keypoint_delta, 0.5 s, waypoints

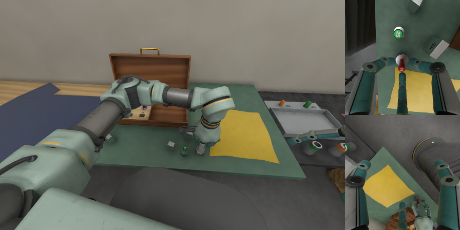R 399 332 138, -1 100 0, -96 -1 -26, 142, tips 0 -82 147, 71 41 147, -71 41 147. L 118 482 266, 0 100 0, -58 0 81, 35, tips 0 25 146, 23 -13 147, -22 -13 146. Base. Head 15 48. Camera 1389, 0 75 67, 100 0 0

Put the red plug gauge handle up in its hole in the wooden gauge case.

R500500500500500500499499501 L499501500506501491495500508t500495500i495503500m504502500 B500500500 E499500
